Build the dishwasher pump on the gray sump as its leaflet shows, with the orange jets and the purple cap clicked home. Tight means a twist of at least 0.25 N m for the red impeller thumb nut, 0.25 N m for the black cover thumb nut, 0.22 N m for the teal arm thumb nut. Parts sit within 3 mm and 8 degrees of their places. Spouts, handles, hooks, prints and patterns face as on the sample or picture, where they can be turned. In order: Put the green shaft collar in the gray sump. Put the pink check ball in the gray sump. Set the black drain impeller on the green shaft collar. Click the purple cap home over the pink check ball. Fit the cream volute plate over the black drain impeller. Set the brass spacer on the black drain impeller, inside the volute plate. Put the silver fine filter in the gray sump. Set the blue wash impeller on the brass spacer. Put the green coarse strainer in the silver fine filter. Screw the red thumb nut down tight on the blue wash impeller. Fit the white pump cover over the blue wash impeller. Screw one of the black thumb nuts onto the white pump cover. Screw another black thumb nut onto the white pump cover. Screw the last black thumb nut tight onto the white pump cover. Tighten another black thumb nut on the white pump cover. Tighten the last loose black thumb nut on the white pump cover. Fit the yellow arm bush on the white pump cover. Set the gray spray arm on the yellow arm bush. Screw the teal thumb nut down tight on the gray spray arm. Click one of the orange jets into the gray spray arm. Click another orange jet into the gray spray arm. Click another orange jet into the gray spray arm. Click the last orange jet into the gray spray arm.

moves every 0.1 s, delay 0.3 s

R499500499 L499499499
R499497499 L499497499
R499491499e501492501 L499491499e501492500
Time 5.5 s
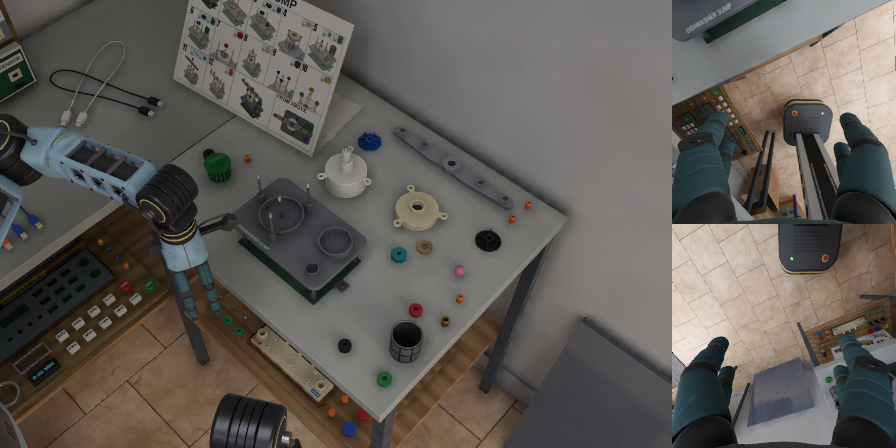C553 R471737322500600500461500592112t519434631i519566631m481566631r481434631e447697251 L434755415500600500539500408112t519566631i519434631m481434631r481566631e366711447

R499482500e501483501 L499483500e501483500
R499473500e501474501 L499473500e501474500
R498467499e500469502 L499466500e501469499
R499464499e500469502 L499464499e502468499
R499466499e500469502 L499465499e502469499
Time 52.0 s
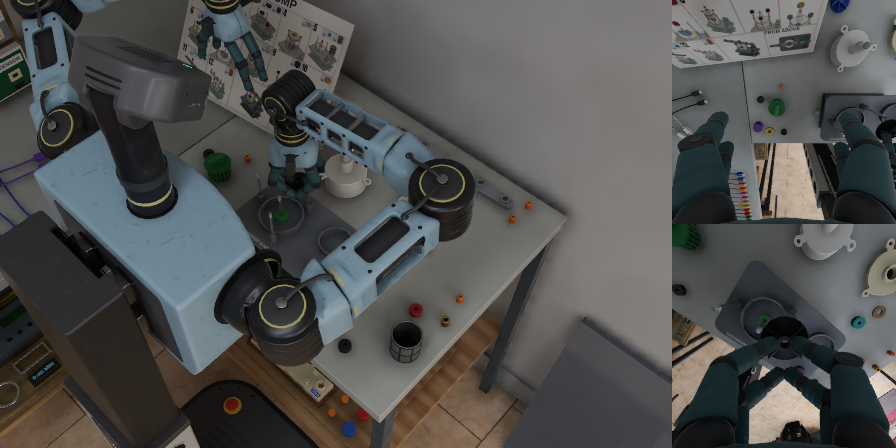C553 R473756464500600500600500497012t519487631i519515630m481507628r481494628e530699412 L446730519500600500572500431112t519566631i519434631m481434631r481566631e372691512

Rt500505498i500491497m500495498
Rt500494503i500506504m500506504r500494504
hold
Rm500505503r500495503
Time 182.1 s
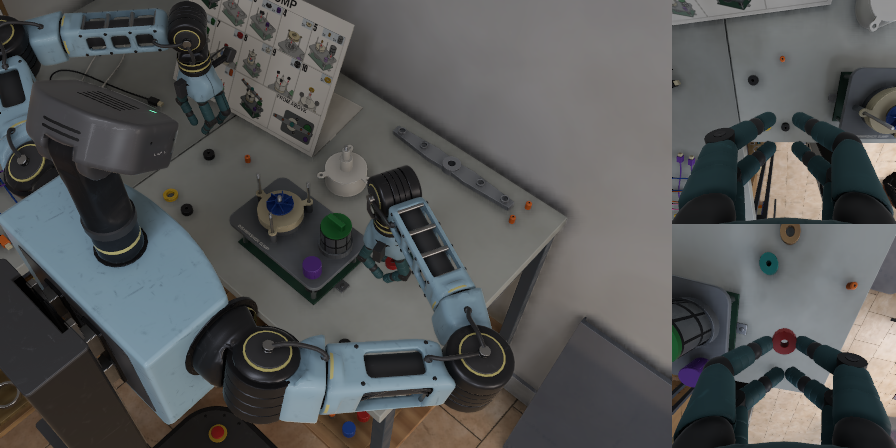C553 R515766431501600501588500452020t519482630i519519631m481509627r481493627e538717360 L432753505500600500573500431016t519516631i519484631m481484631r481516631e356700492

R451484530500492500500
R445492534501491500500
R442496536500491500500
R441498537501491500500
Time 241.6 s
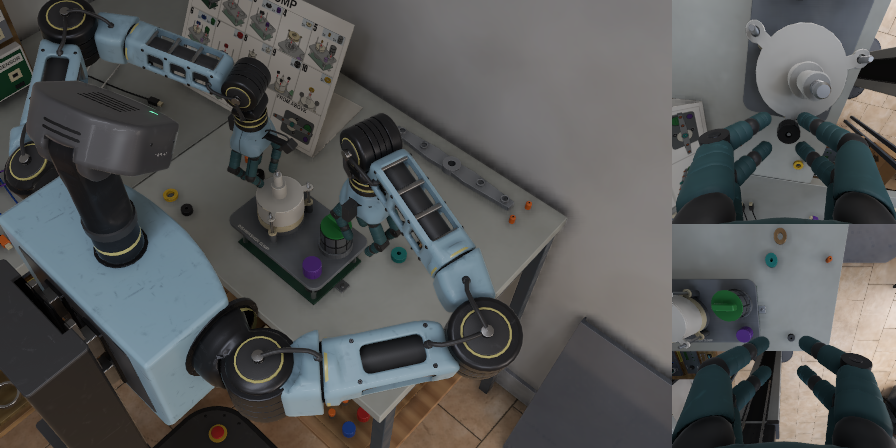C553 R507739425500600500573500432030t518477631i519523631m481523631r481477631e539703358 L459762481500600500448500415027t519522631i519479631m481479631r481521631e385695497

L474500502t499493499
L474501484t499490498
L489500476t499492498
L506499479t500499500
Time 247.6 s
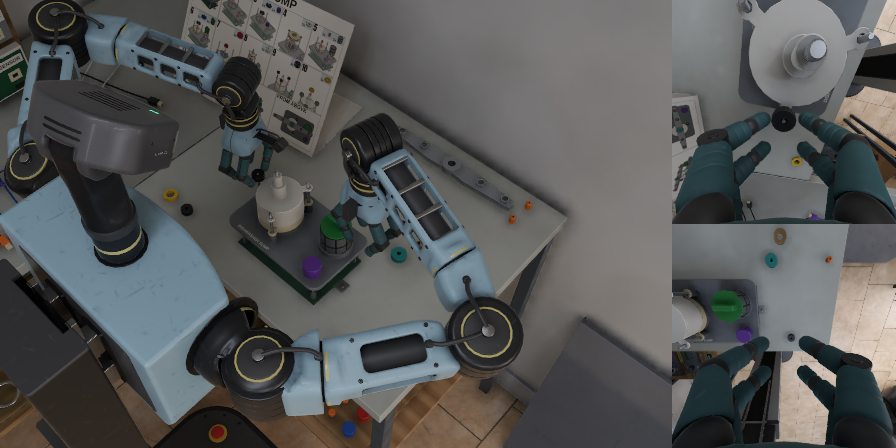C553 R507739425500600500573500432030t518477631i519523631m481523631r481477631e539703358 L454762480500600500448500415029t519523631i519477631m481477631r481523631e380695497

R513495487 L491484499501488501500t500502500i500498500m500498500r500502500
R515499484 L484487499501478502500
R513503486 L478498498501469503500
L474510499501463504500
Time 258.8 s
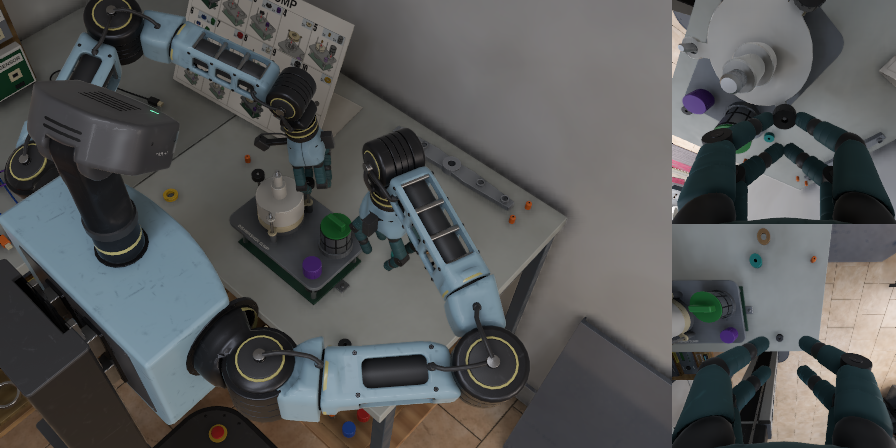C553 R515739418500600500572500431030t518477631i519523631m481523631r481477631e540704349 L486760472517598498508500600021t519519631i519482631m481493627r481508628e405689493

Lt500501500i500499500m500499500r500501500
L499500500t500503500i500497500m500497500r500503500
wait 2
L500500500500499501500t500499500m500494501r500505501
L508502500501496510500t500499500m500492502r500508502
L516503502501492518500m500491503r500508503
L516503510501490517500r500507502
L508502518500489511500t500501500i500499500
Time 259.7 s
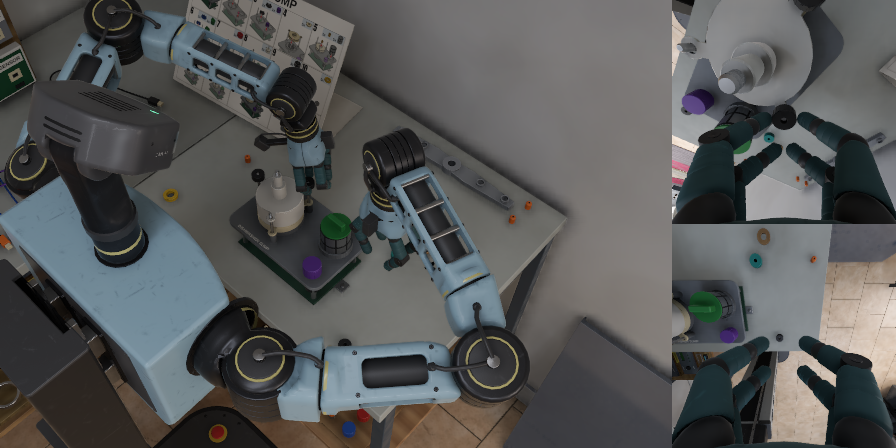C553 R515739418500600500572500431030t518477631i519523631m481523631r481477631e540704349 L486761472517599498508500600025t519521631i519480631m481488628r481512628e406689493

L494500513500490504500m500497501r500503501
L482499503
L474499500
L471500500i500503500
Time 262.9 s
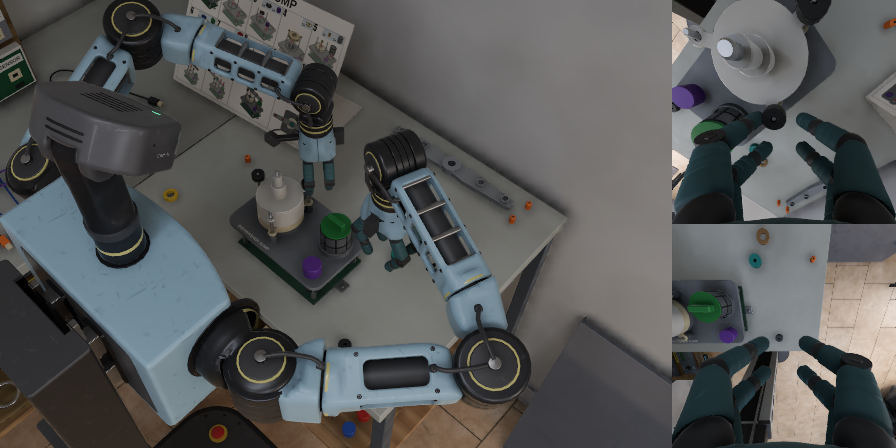C553 R515739418500600500572500431030t518477631i519523631m481523631r481477631e540704349 L484762475500600500492500600033t518521631i519472632m481479631r481522631e410689492

L522499495
L526499497t500497499i500499500
L520500511t500494498i500499500
L509500526t500491498
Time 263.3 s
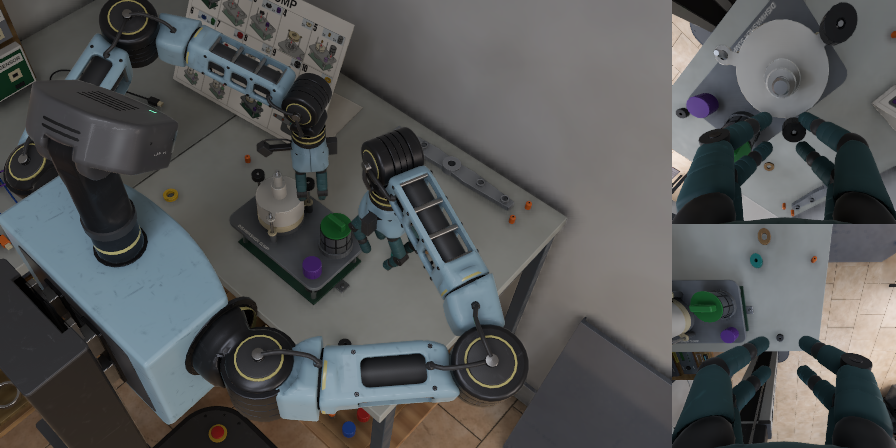C553 R514739419500600500572500431030t518477631i519523631m481523631r481477631e540704349 L484762469500600500492500600028t519524632i519480631m481479631r481522631e412689490

L494499524t499493498
L481499512t500499500e485495506
L474500504e481494507
L472500502t500502501
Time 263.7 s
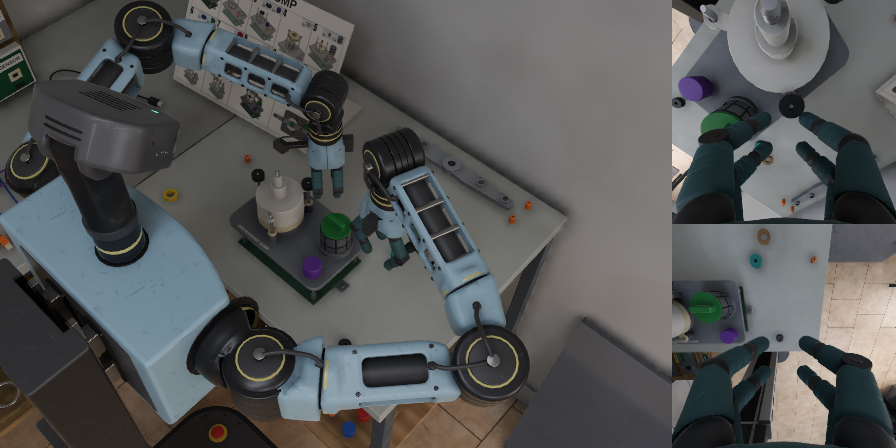C553 R515739418500600500572500431030t518477631i519523631m481523631r481477631e540704349 L491762474500600500492500600025t519520631i519479631m481479631r481522631e416691489

L479500487i500506499
L490500472i500510498
L505500474
L516500487i500502500
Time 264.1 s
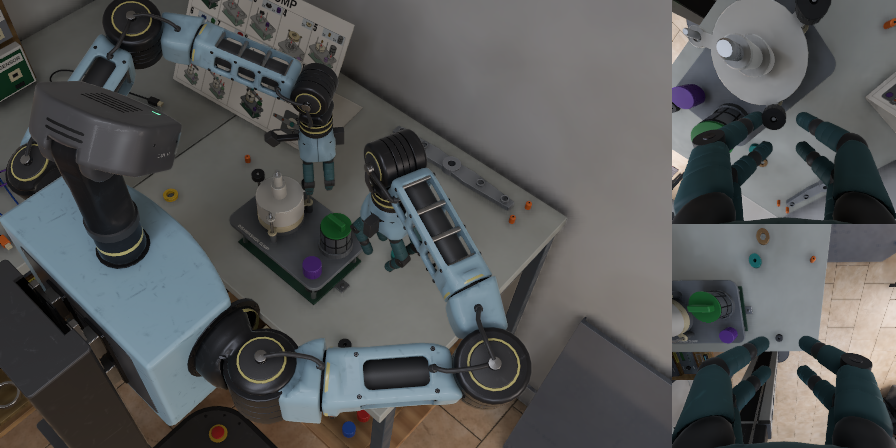C553 R515739418500600500572500431030t518477631i519523631m481523631r481477631e540704349 L484762475500600500492500600033t519521631i519472632m481479631r481522631e410689491

L522500494
L525500497
L519500511t499493499i500499500
L508500527t499491498
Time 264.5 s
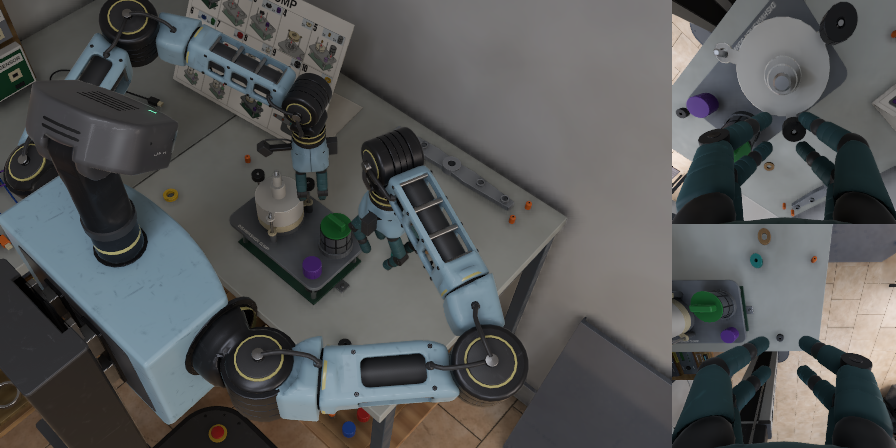C553 R514739419500600500572500431030t518477631i519523631m481523631r481477631e540704349 L485762470500600500492500600030t519526632i519480631m481479631r481522631e414688489

L494499524t500492498
L482499512t500499500
L475499504
L472500503t500502501
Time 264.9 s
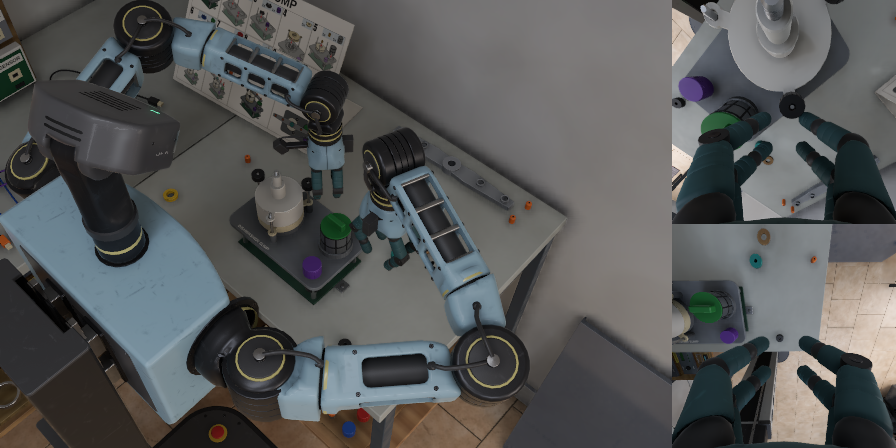C553 R515739418500600500572500431030t518477631i519523631m481523631r481477631e540704349 L491762474500600500492500600025t518520631i519479631m481479631r481522631e416690489

L478500497i500506499
L487501489t500501500i500510498
L495500487i500510498
L499500489i500504499
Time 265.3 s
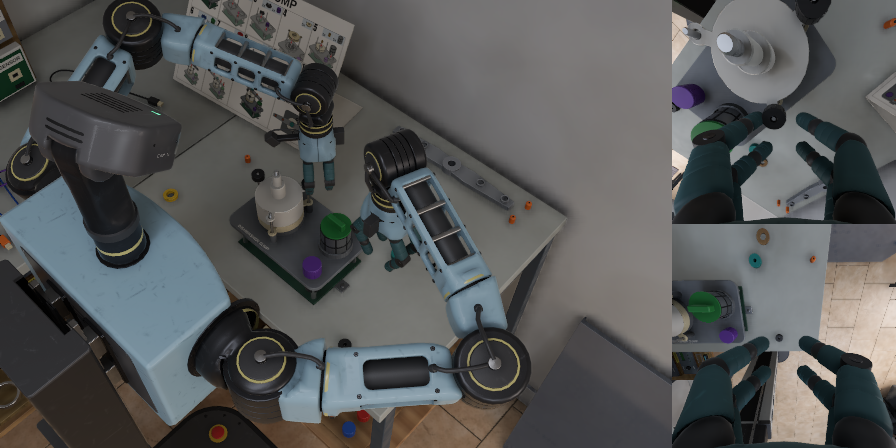C553 R515739418500600500572500431030t518477631i519523631m481523631r481477631e540704349 L485762475501600500492500600033t518520631i519471632m481479631r481522631e411689491

Li500500501
Li500498501
hold
Li500499500
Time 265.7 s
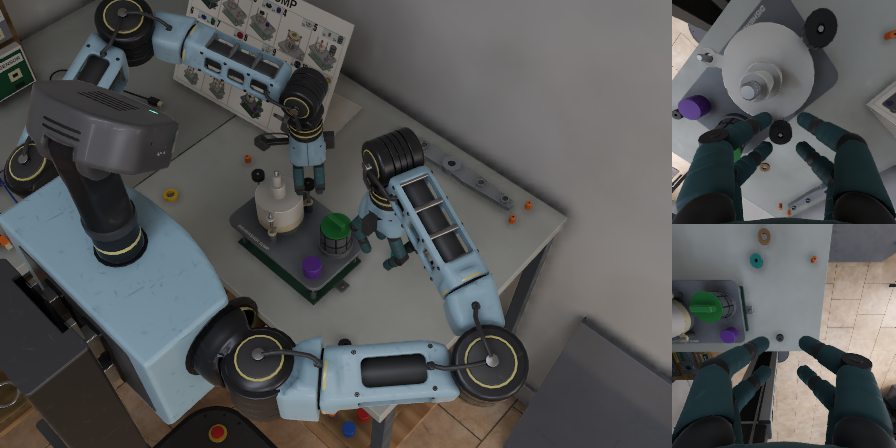C553 R514739419500600500572500431030t518477631i519523631m481523631r481477631e540704349 L482762473500600500492500600024t518521631i519480630m481479631r481522631e410689491

L499500494
L500499484
L505499484
L512499493
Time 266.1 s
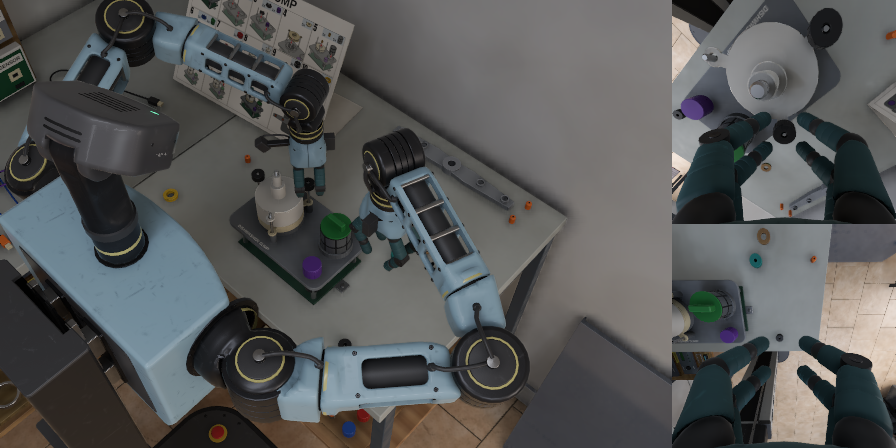C553 R515739418500600500572500431030t518477631i519523631m481523631r481477631e540704349 L482762472500600500492500600026t518521631i519479631m481479631r481522631e410689491

R499499499 L519500500
L525500498
L525500504t499494499
L516500521t499492498
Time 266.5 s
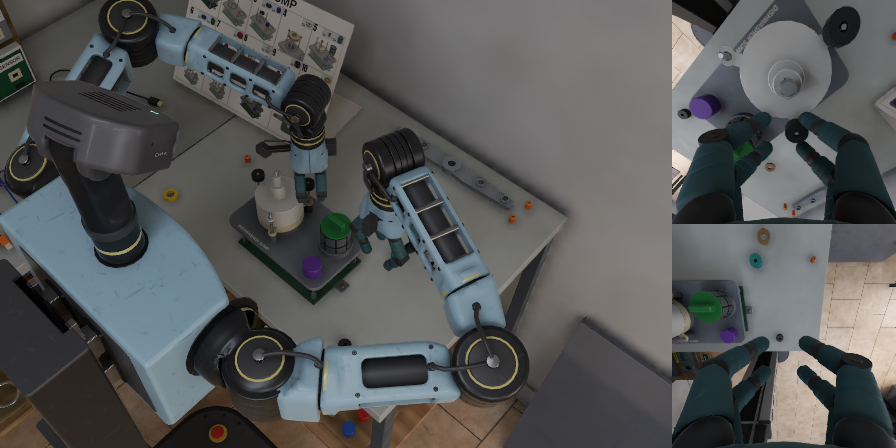C553 R514739418500600500572500431030t518477631i519523631m481523631r481477631e540704349 L484762469500600500492500600030t519525632i519479631m481479631r481522631e413689490

L501499527t499490498
L487499518t500497499
L477499507t500501500
L473500504
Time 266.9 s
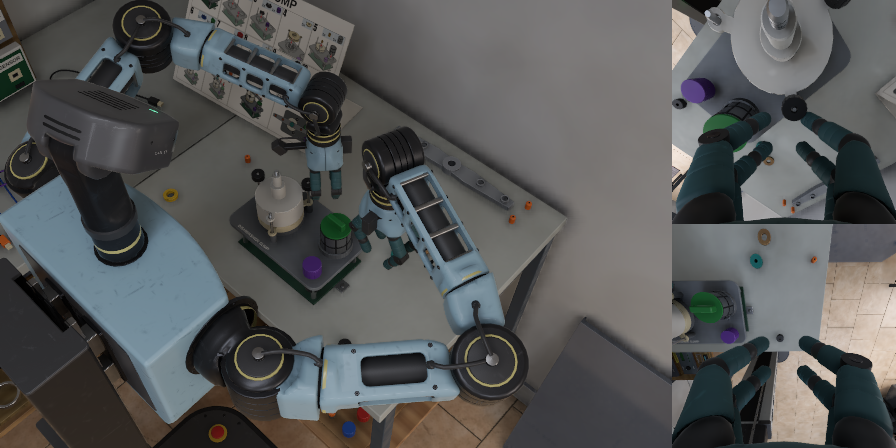C553 R515739418500600500572500431030t518477631i519523631m481523631r481477631e540704349 L491762472500600500492500600026t519521631i519479631m481479631r481522631e417690489

L475500496e484493505
L484500477i500509498e497492499
L497500471i500510498
L510500480i500505499
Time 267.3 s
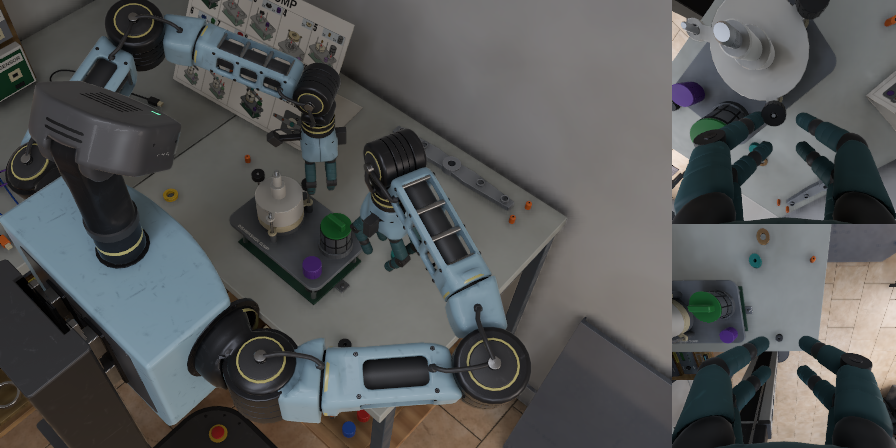C553 R515739418500600500572500431030t518477631i519523631m481523631r481477631e540704349 L486762475500600499492501600032t518520630i519472632m481479631r481522631e412690491

L519500492i500501500
L525500494500500500500t500499500i500499500
L524500503t499496499
L515500521t499492499
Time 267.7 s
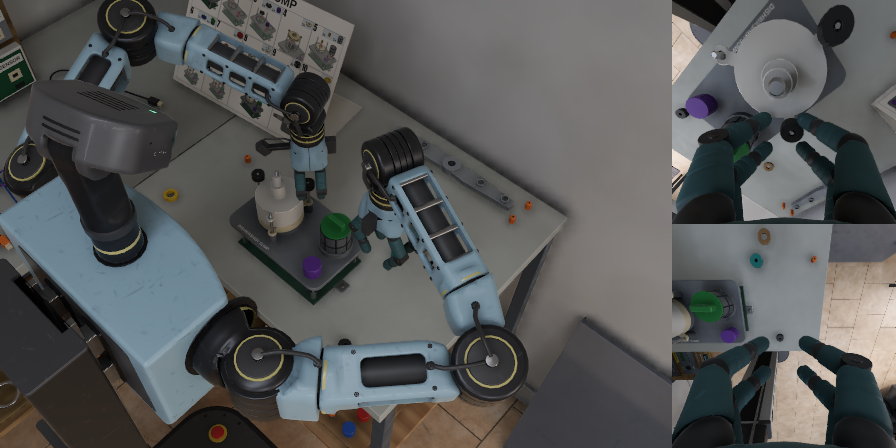C553 R514739419500600500572500431030t518477631i519523631m481523631r481477631e540704349 L484762470500600500492500600028t519524631i519480631m481479631r481522631e413688490

L501500527t499491499
L487499518t500496500
L477499507t501500500
L473499504t500502500
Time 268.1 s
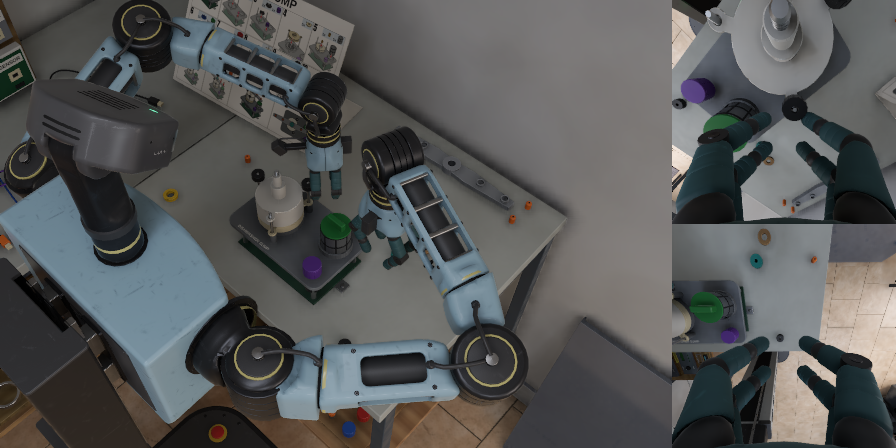C553 R515739418500600500572500431030t518477631i519523631m481523631r481477631e540704349 L491762472500600500492500600027t518522631i519479631m481479631r481522631e417690489

L475500496i500504500
L484500477t500501500i500508499
L497500471i500510499
L510500481i500506499
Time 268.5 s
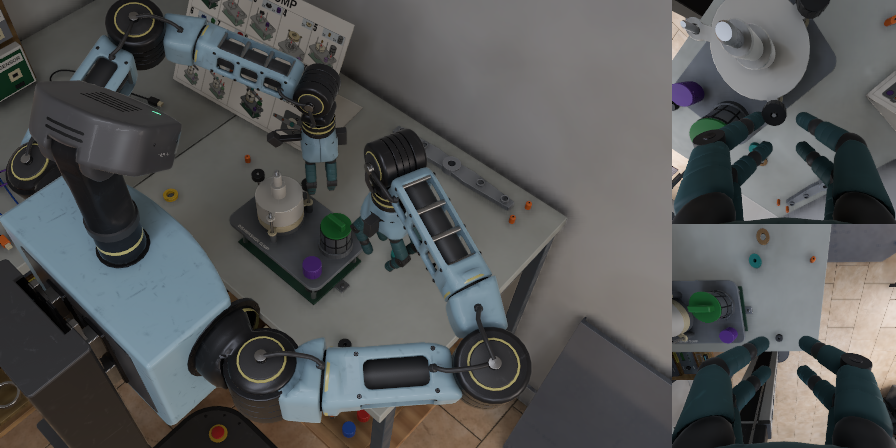C553 R515739418500600500572500431030t518477631i519523631m481523631r481477631e540704349 L485762475500600500492500600034t519521631i519471632m481479631r481522631e411689491

L519500493i500501500
L525500495i500499500
L524500503t499496499
L516500521t498492499
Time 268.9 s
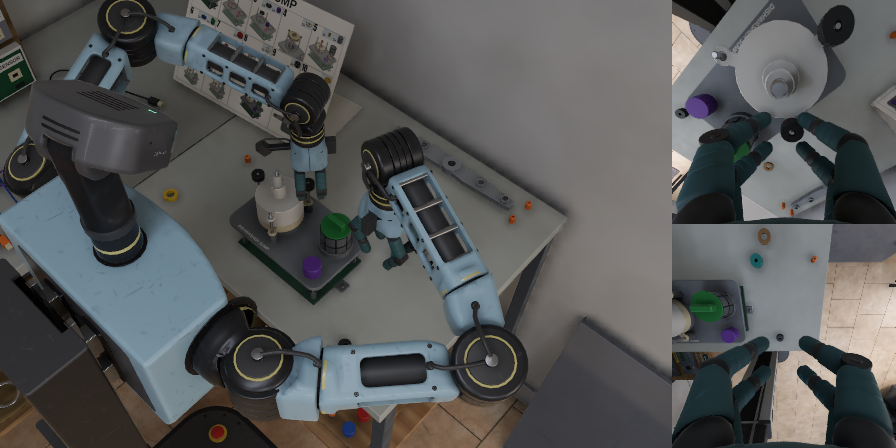C553 R514739419500600500572500431030t518477631i519523631m481523631r481477631e540704349 L484762469500600500492500600027t519524631i519480631m481479631r481522631e413688490

L503500527t499490498i500499500
L488499517t500496499
L477499506t500501500
L472499504
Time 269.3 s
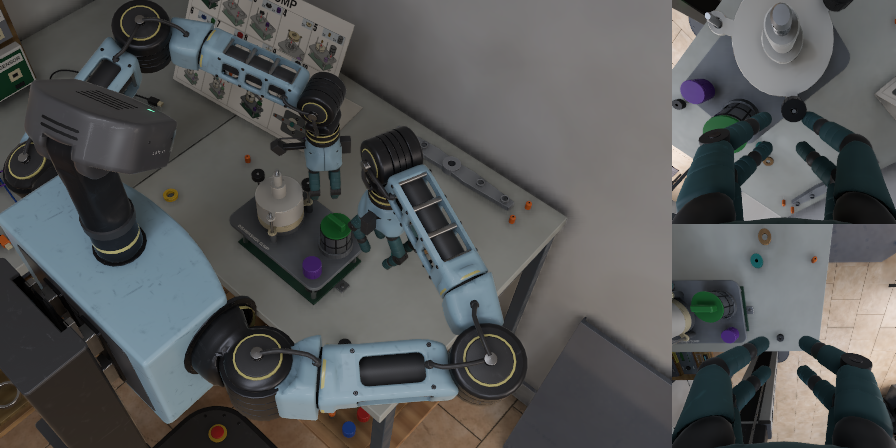C553 R515739418500600500572500431030t518477631i519523631m481523631r481477631e540704349 L491762473500600500492500600026t518522631i519479631m481479631r481522631e417690489

L474500501
L481500493i500507498
L495500487t500502500i500509498m500498500r500501500
L509500488i500507498
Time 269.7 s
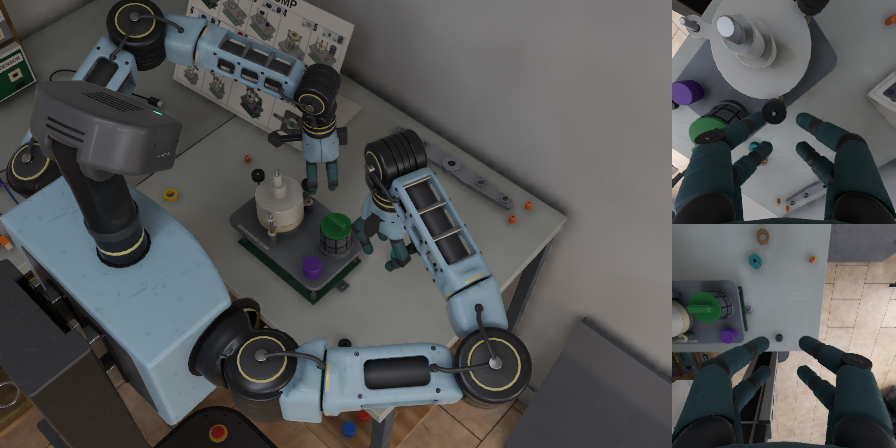C553 R515739418500600500572500431030t518477631i519523631m481523631r481477631e540704349 L486762475500600500492500600034t518521631i519471632m481479631r481522631e411689491

L515500493i500501500
Li500499500
Li500498501
L500499499
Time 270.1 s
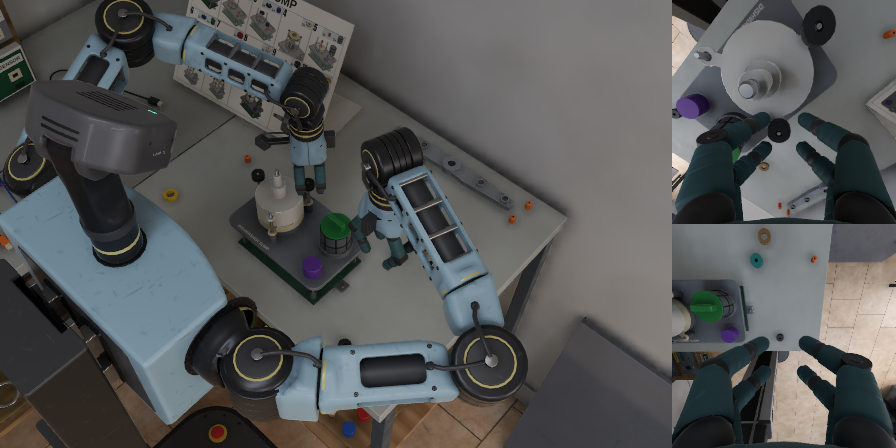C553 R514739419500600500572500431030t518477631i519523631m481523631r481477631e540704349 L484762473500600500492500600027t518523631i519479630m481478631r481522631e412689491

hold
hold
R495503497500504500500 L499489500
R491509495500509500500t500498500i500502500m500502500r500498500 L498478501500501500500
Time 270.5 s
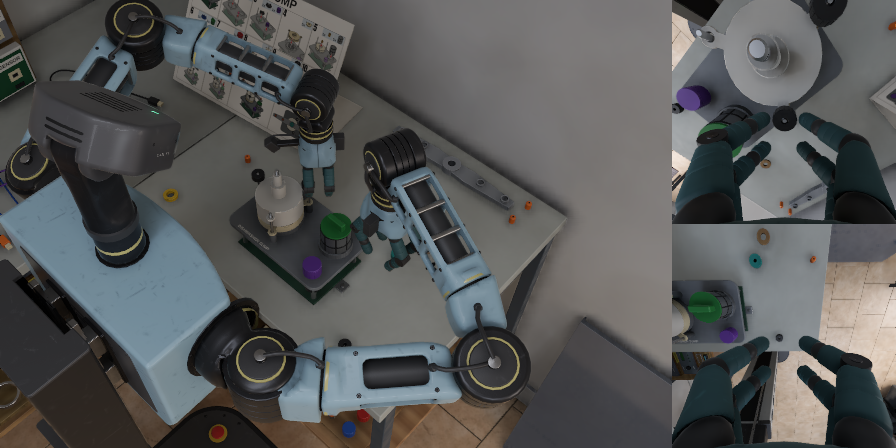C553 R515739418500600500572500431030t518477631i519523631m481523631r481477631e540704349 L486762472500600500492500600029t518523631i519477631m481477631r481522631e414690490

R485523492500515500500 L492462503500505500500e490483499
R481538490500519500500i500501500 L485451507500511500500
R477551489500523500500 L473448514500521500500
R476558488500525500500 L463453520500530500500
